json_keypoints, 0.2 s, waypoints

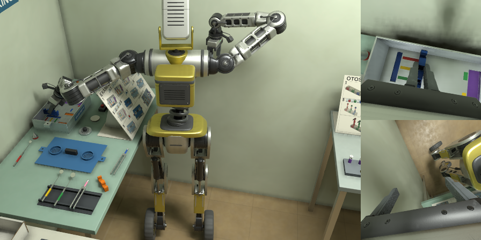R 249 -180 1133, 0 0 -100, -94 34 0, 110. L 119 697 873, -1 54 -84, 98 -17 -12, 13. Base. Camera -1548 -123 2105, 79 6 -61, 6 -100 -1
{"right": {"points": [249.4, -180.3, 1253.4, 310.3, -202.5, 1133.4, 188.0, -158.4, 1133.5]}, "left": {"points": [121.0, 631.6, 974.0, 135.6, 693.7, 871.0, 103.2, 699.3, 875.1]}, "base": [0.0, 0.0, 0.000]}

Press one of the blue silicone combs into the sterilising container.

{"right": {"points": [249.2, -180.4, 1253.4, 310.2, -202.7, 1133.3, 187.9, -158.6, 1133.4]}, "left": {"points": [121.1, 628.6, 966.0, 129.4, 691.8, 863.8, 109.7, 695.2, 866.3]}, "base": [0.1, 0.0, 0.000]}
